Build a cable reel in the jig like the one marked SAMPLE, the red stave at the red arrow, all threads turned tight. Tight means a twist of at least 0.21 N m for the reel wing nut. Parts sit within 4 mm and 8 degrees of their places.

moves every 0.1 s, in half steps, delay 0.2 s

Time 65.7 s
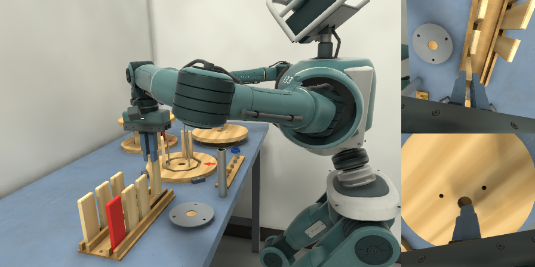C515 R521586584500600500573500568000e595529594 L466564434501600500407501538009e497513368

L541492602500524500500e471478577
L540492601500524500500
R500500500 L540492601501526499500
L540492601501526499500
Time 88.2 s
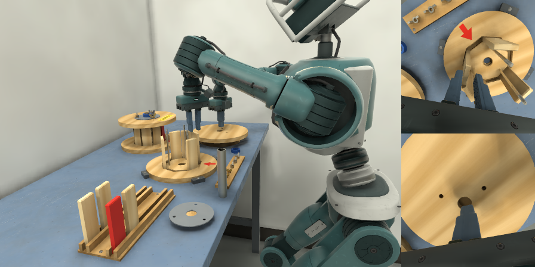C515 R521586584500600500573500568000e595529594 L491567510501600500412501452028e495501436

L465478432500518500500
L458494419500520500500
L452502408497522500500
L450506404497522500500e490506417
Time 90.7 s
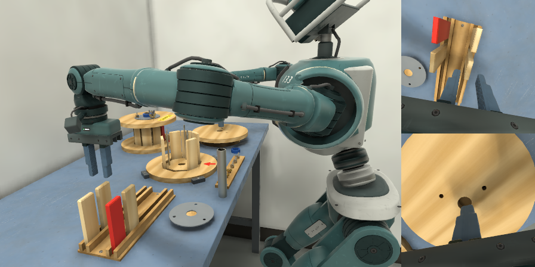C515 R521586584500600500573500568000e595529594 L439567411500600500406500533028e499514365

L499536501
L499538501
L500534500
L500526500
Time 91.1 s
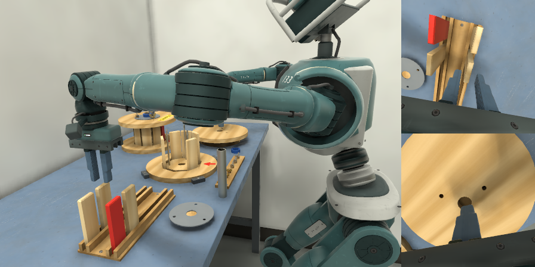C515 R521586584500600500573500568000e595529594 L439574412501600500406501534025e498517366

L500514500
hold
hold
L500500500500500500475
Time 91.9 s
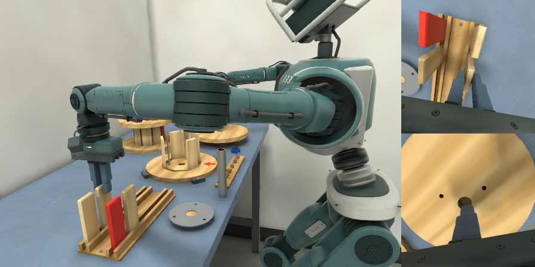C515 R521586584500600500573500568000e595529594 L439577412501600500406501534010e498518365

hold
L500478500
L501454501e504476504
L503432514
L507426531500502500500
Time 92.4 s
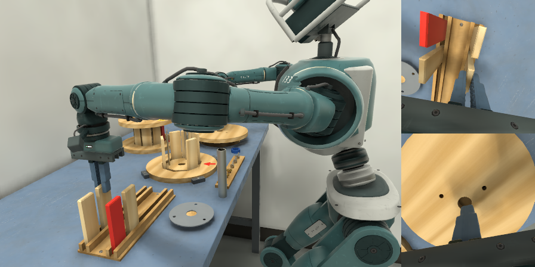C515 R521586584500600500573500568000e595529594 L439574412501600500406501534009e498516366

L515440560500504500500
L521458586500504500500
L524468600500504500500
L524470603500504500500
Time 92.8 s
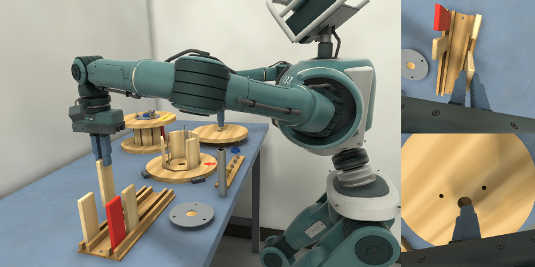C515 R521586584500600500573500568000e595530594 L441560421501600500407501536009e496510372

L523470601500506500500e482472566
L524470603501506499500e484474570
L523470601501504499500e487478573
L523472601500504500500e491478577
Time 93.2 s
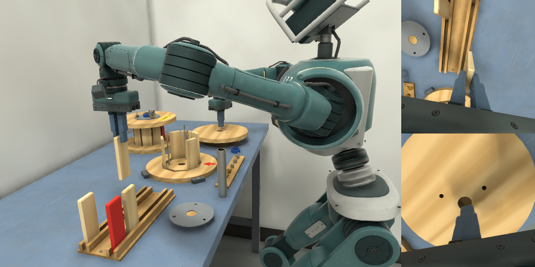C515 R521586584500600500573500568000e595529594 L446553444501600499408501539009e492504387

L524470600500506500500
L524470600
L523470601501504501500
L523472601501506501500
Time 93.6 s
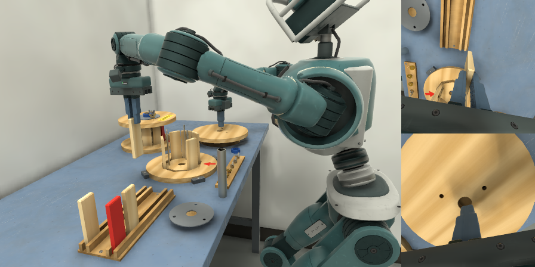C515 R521586584500600500573500568000e595529594 L452547466501600499409502542009e490500405

L524476603500506500500
L524480603500504500500
L524486603500504500500
L524496603501506501500
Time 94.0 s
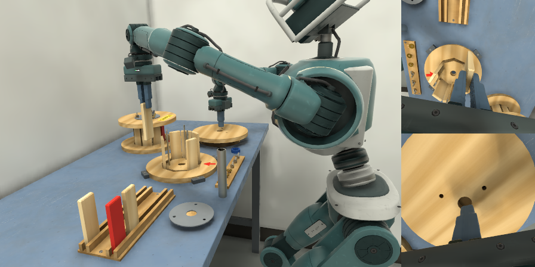C515 R521586584500600500573500568000e595529594 L457541489501600499411501546009e493499427

L523518595
L518540583500504500500
L509570552
L502596524
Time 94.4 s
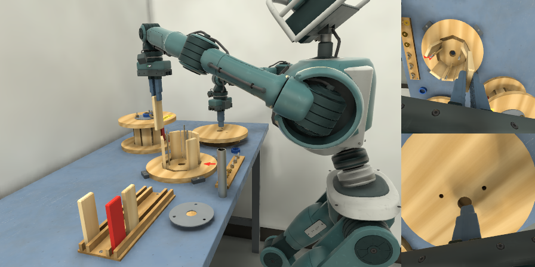C515 R521586584500600500573500568000e595529594 L463543510501600499413501549009e502505451

L496604504501500501500
L499600501
L500578500
L500552500e493514493
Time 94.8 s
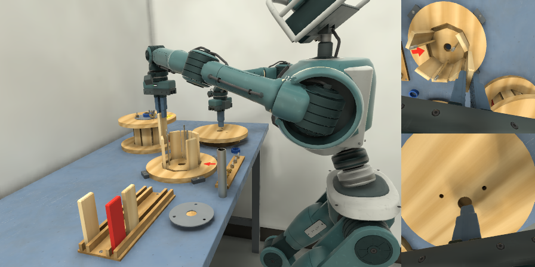C515 R521586583500600500573500568000e595529594 L463563515501600499413501550009e497514449

L499526499
L500506500
hold
hold
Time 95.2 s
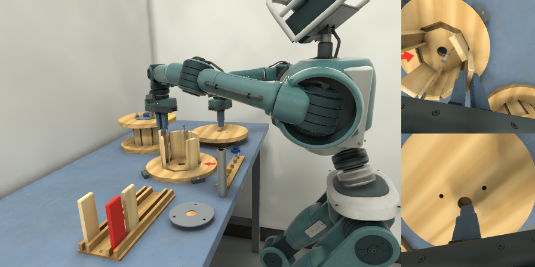C515 R521586584500600500573500568000e595529594 L464573515501600500413501550009e496516448

L507500496
L512504493
L511510494
L506516497
L501518499
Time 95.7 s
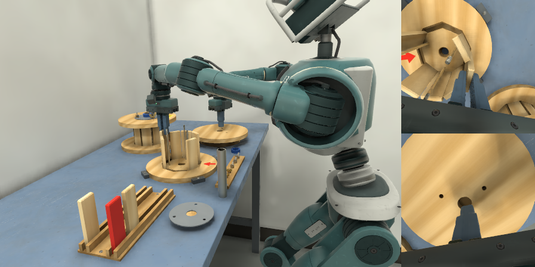C515 R521586584500600500573500568000e595529594 L466574514501600500413501550009e495515445

L500516500
L500510500
hold
hold
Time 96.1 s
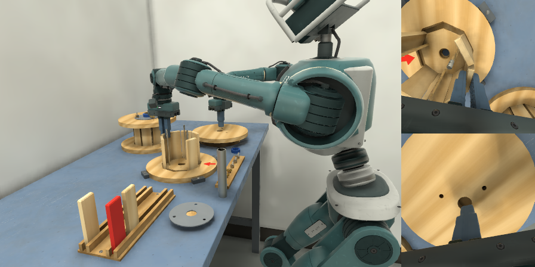C515 R521586584500600500573500568000e595529594 L466577514501600500413501550009e494517445

hold
hold
L499502499
hold
hold
L500504500500500500510
L500504500500500500509
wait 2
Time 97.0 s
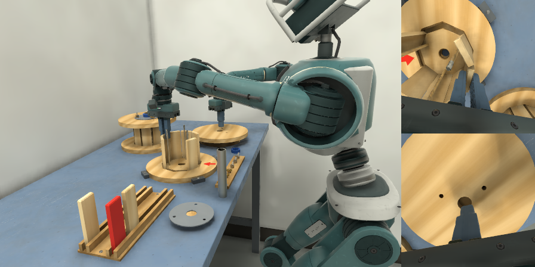C515 R521586584500600500573500568000e595529594 L466578514501600500413501550017e494517445

L500488500
L500466500
L500444494500500500510
L500424486
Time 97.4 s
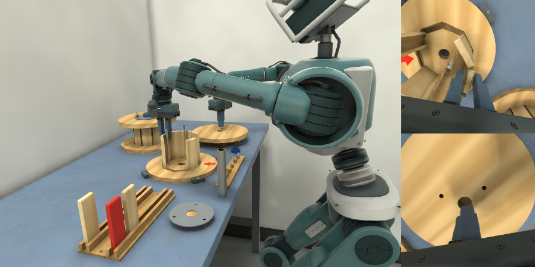C515 R521586584500600500573500568000e595529594 L466576514501600500413501550018e494516445

L498432468500498500500
L495460441500496500500
L492486415500496500500
L490500403500496500500
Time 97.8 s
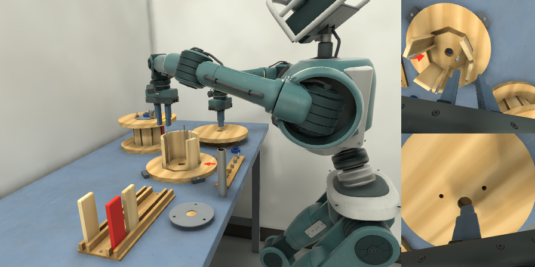C515 R521586584500600500573500568000e595529594 L465562507501600500412501548028e493508437

L490506397500496500500
L491506396500494500500
L491506396e498492400
L491506396499496499500e505494404
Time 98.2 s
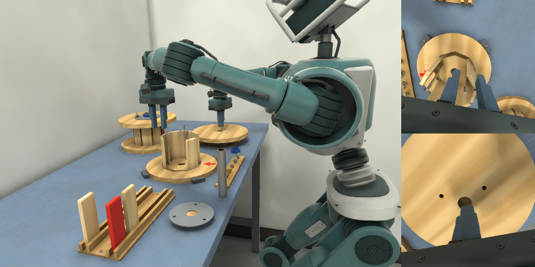C515 R521586584500600500573500568000e595529594 L463562487500600500411500546028e488505413

L491506396499494499500e510500405
L490506394500494500500
L490508394500496500500
L491506396499496499500
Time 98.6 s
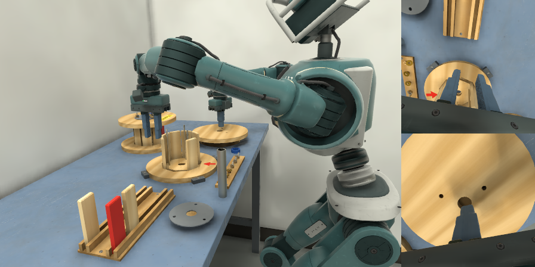C515 R521586584500600500573500568000e595530594 L461563464500600501409500542028e490505391

L491506396499494499500
L490506394499494501500
L490508394499496501500e537514425
L491506396499496499500
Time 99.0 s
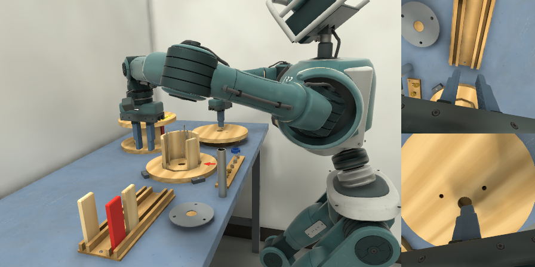C515 R521586584500600500573500568000e595530594 L458565438500600501408500538028e497509372

L490506397499494499500
L491508398500494500500
L492506413
L494504437497498500500
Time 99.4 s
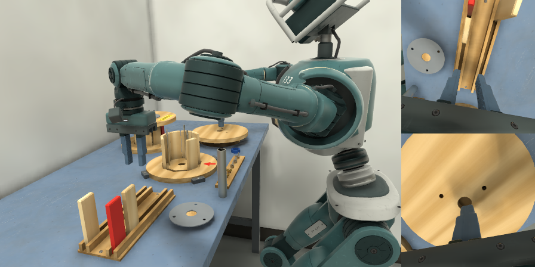C515 R521586584500600500573500568000e595530594 L456566417500600500406500535028e505514357

L496502463497498500500
hold
L500500497
hold
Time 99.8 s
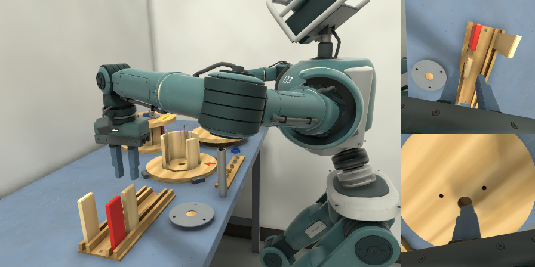C515 R521586584500600500573500568000e595530594 L455567405500600500406500534028e509517353

hold
L500512500500500500497
L500524500500500497500
L500534500
L499538501
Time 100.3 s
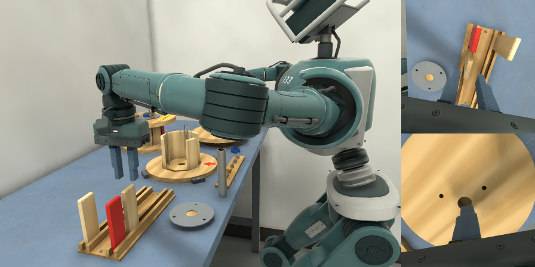C515 R521586584500600500573500568000e595530594 L455569405500600500406500534025e509518353

L500534500e501500499
L500524500e500498500
L500512503
hold
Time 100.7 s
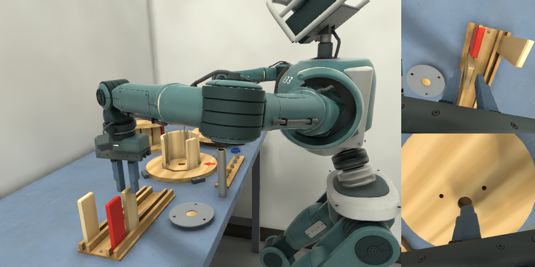C515 R521586584500600500573500568000e595529594 L455576405501600500406501534025e509519353

L500500500
L500500500500500500475
hold
hold
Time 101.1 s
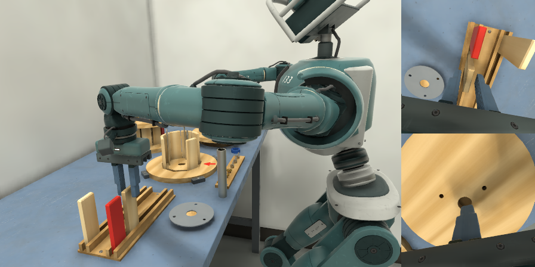C515 R521586584500600500573500568000e595529594 L455577406501600500406501534024e509519353

hold
hold
hold
L500478500
L500454503
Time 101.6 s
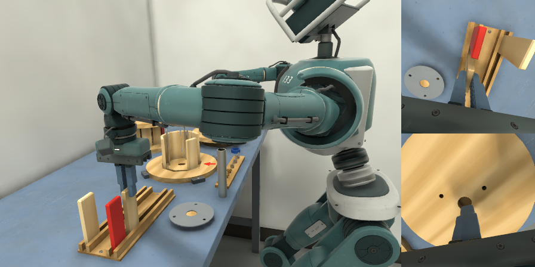C515 R521586584500600500573500568000e595529594 L455577406501600500406501534009e508519353

L503436517500494500500
L507432537500484500500
L509448563500474500500
L511466585500466500500
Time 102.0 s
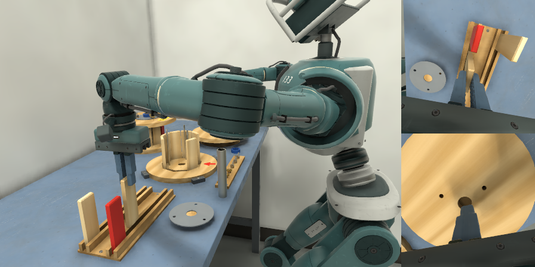C515 R521586584500600500573500568000e595529594 L456567408501600500405501530009e507515355

L513474592500464500500e468460558
L513474592500464500500
L513472592500462500500
L511474593501462501500
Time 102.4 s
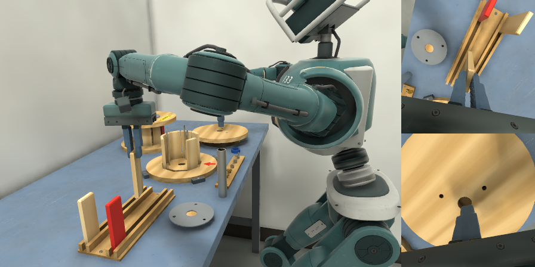C515 R521586584500600500573500568000e595529594 L459558429501600499400501502009e501507367

L511476593501462501500
L514474593501462499500
L513474592501462499500e487466575
L511474590500462500500
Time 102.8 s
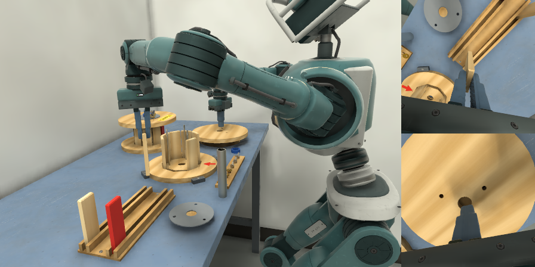C515 R521586584500600500573500568000e595529594 L462552449501600500404501473009e495501383

L513474592501462501500
L514474593501464501500
L513474592500464500500
L513474592500462500500
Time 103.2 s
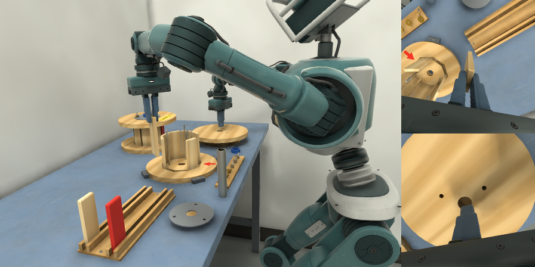C515 R521586584500600500573500568000e595529594 L464547467501600500414501450009e494494400

L513476586500464500500
L511482576500470500500
L506504552501480501500
L502530527501488501500
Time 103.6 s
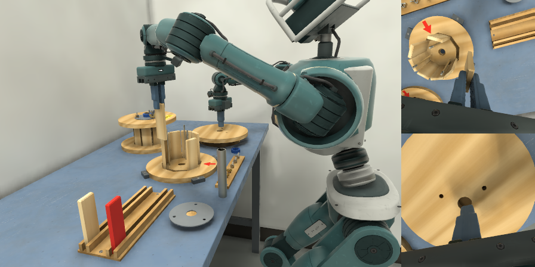C515 R521586584500600500573500568000e595529594 L467542487501600499430500428009e496492419

L500564508e492516503
L499590501
L499602499
L499600499
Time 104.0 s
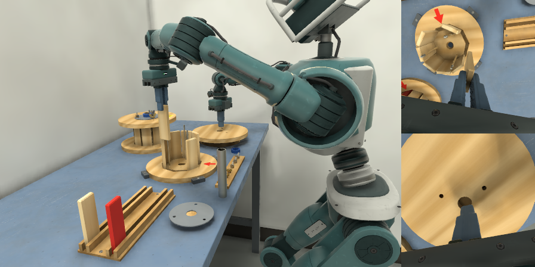C515 R521586584500600500573500568000e595530594 L468552492501600500436500423009e494496422

L500580500
L500554500
L500526500
hold
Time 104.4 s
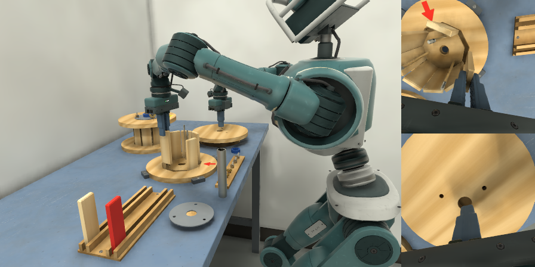C515 R521586584500600500573500568000e595529594 L468571492501600500436500423009e490503422

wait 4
L500498500
hold
hold
hold
L504504507
L510508512
